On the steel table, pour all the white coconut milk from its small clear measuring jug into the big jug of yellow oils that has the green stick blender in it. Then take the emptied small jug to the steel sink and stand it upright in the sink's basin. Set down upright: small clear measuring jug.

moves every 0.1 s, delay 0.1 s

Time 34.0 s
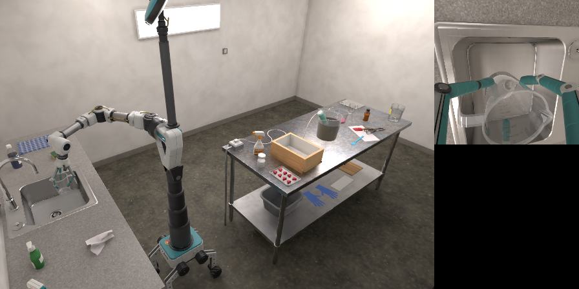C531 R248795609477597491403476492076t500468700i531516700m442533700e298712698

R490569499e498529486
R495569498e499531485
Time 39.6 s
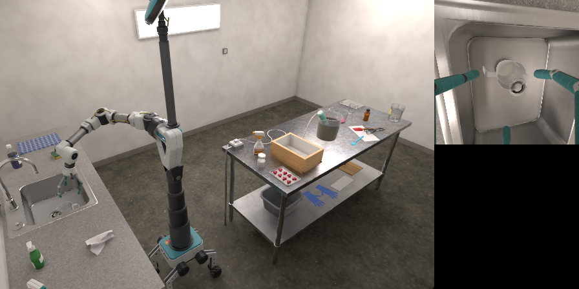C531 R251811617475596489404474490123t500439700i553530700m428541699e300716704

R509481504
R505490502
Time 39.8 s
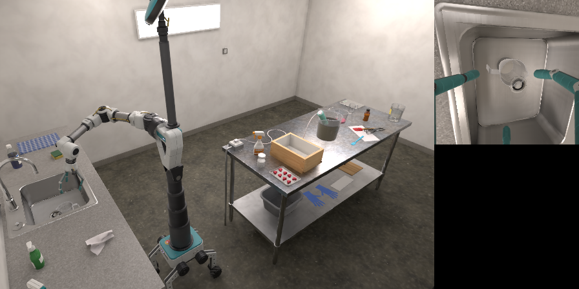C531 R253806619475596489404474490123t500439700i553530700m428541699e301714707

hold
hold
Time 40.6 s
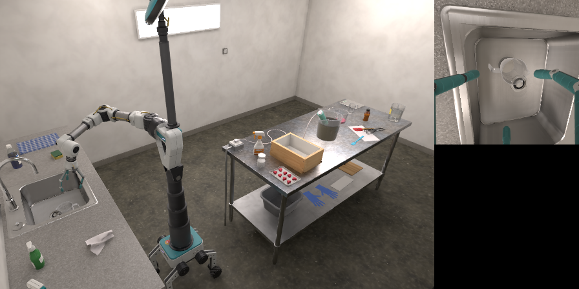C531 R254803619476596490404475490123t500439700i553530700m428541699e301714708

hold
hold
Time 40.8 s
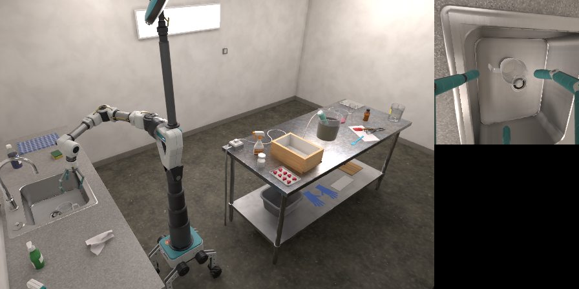C531 R254803619476596490404475490123t500439700i553530700m428541699e301714708

hold
hold
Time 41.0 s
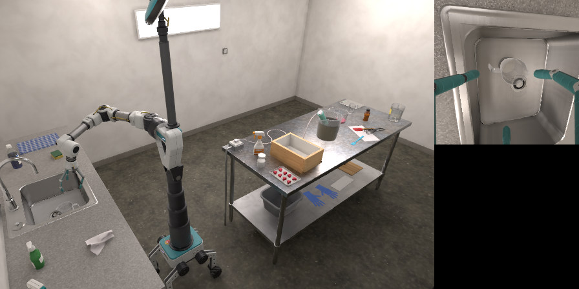C531 R254804619476596490404475490123t500439700i553530700m428541699e301714708

hold
hold
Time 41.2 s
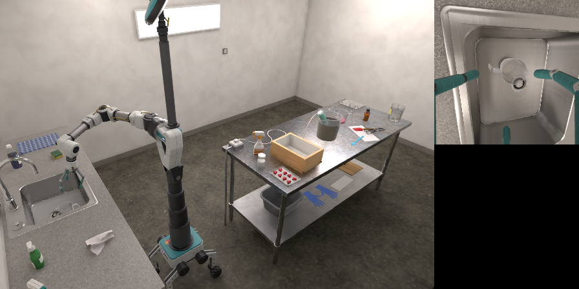C531 R254804619476596490404475490123t500439700i553530700m428541699e301714708

hold
hold
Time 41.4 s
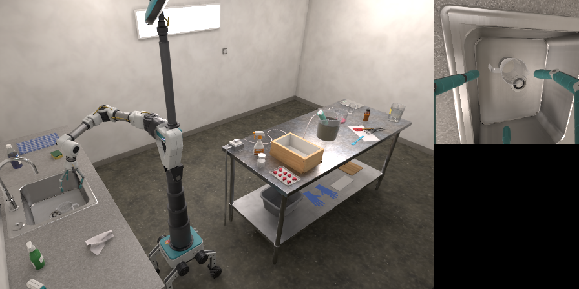C531 R254804619476596490404475490123t500439700i553530700m428541699e301714708

done
